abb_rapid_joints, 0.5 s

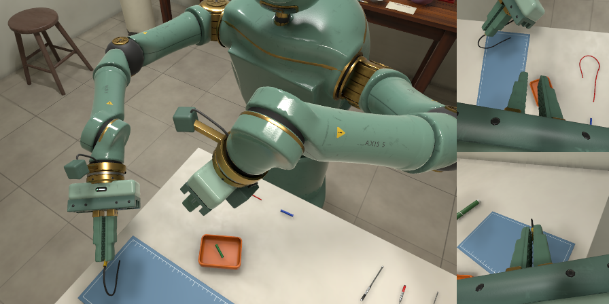R joints 116 10 -87 62 -110 36 3, 801 77 116, 63 64 -44, 72 -70 1, 5. L joints 143 38 -97 76 151 -96 161, 660 166 213, 21 -44 -87, -98 -8 -20, 16. Torso joints 96. Camera 829 374 639, -49 -42 -77, -65 76 0
T_ROB_R: MoveAbsJ [115.8,9.8,-87.2,62.2,-110.4,36.1,3.4], vmax, fine, tool0;
T_ROB_R: g_MoveTo 4.5;
T_ROB_L: MoveAbsJ [143.3,38.0,-96.7,76.2,151.5,-96.3,161.4], vmax, fine, tool0;
T_ROB_L: g_MoveTo 16.1;
Set_torso [95.7];

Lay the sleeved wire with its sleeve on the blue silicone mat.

T_ROB_R: MoveAbsJ [114.5,4.5,-92.4,59.4,-117.9,36.2,15.4], vmax, fine, tool0;
T_ROB_R: g_MoveTo 0.4;
T_ROB_L: MoveAbsJ [144.9,37.9,-99.1,76.2,152.6,-95.0,160.3], vmax, fine, tool0;
Set_torso [94.6];
